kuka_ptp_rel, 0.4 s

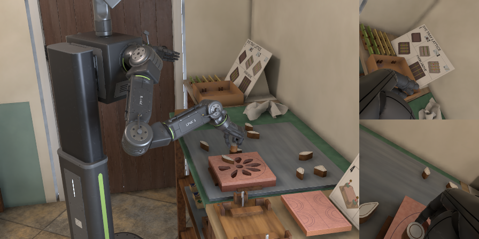R joints -49 25 47 134 37 -65 39, 265 -465 104, 15 16 -98, 72 -70 -1, 12, tips 13 22 104, 13 56 105, 6 37 53, -9 35 48, -18 34 43. L joints 25 39 -19 125 -137 55 -69, 539 110 323, 33 -93 -15, -87 -37 33, 81, tips 13 10 103, 18 -89 104, 3 -89 105, -11 -90 102, -24 -88 86. Torso joints 787. Base. Camera -930 -1348 811, 66 65 -38, 69 -72 -3

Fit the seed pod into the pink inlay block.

R: PTP_REL {A1 1.38, A2 -3.21, A3 2.96, A4 -5.46, A5 2.77, A6 2.05, A7 -7.56}
R: GRIP(0.0)
R: SET_little({little_x -0.2, little_y 1.0, little_z 0.2})
L: PTP_REL {A1 -0.03, A2 0.02, A3 0.01, A4 -0.04, A5 0.03, A6 -0.06, A7 -0.04}
